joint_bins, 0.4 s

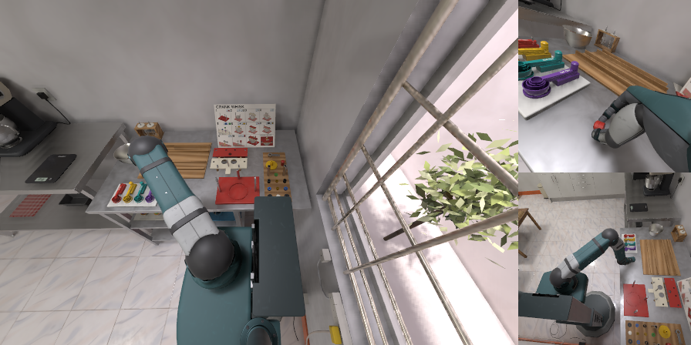R joints 51 69 102 -32 32, 438 -421 18, 35 8 -94, 24 -97 0, 6, tips 16 31 124, 16 60 125, 7 44 66. Torso joints 779. Base. Head -90 53. Camera -60 99 922, 0 -60 -80, -100 0 0

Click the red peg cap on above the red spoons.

128 128 128 128 128 51 128 119 129 128 139 129 128 128 130 128 128 128 128 128 128
